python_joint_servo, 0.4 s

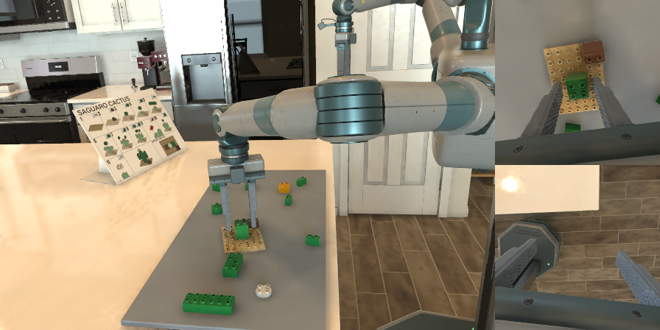R joints -12 127 24 116 -54 82 -145, 447 -403 277, 0 0 -100, 0 -100 0, 128. L joints 113 62 -121 104 -82 77 -24, 567 426 56, 0 0 -100, -88 -47 0, 49. Torso joints 710. Base. Camera 199 1246 537, 36 -87 -35, -93 -36 -7
right.servo_j([-0.204, 2.213, 0.411, 2.028, -0.940, 1.424, -2.530])
right.gripper.move(0.128)
left.servo_j([1.979, 1.079, -2.117, 1.811, -1.428, 1.352, -0.417])
left.gripper.move(0.049)
torso.move(0.710)
base.move(0.000, 0.000, 0.000)

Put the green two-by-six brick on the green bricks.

right.servo_j([-0.203, 2.212, 0.411, 2.029, -0.941, 1.424, -2.529])
left.servo_j([2.010, 1.090, -2.103, 1.809, -1.409, 1.392, -0.431])
